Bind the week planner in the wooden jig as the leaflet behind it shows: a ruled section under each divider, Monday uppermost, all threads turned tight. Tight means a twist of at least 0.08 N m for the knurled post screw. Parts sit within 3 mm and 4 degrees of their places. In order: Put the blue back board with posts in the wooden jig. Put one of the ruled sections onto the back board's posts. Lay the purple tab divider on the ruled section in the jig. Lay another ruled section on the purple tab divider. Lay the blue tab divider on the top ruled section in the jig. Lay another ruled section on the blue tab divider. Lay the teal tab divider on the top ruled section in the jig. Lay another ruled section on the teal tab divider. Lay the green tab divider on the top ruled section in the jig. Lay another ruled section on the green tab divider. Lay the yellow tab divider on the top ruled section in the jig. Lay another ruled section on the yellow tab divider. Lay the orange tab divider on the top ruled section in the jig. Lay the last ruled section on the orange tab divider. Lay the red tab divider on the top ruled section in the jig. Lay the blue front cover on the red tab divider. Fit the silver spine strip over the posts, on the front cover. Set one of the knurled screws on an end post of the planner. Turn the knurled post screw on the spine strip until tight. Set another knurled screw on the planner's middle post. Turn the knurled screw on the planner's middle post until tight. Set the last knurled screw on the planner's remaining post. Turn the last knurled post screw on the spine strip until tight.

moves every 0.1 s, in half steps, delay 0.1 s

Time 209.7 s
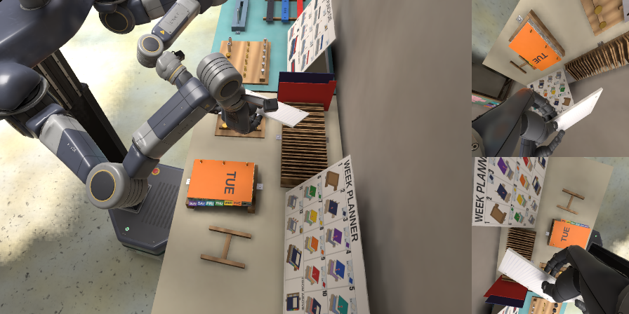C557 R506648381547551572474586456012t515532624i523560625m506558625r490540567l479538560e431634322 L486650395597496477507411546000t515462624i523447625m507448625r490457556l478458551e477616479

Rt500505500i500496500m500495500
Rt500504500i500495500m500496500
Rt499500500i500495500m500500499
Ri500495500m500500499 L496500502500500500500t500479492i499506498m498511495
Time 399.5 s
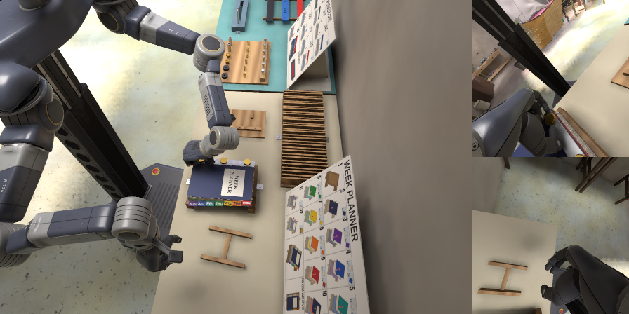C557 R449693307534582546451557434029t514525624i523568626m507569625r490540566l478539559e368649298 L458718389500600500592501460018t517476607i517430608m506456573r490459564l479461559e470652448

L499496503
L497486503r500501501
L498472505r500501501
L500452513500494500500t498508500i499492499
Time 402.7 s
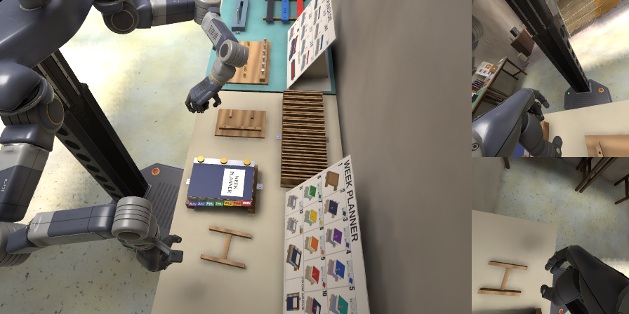C557 R449693307534582546451557434029t514525624i523568626m507569625r490540566l478539559e368650298 L463694428500600500596500528041t515491617i515415619m506457574r490460566l479461559e467649504

done
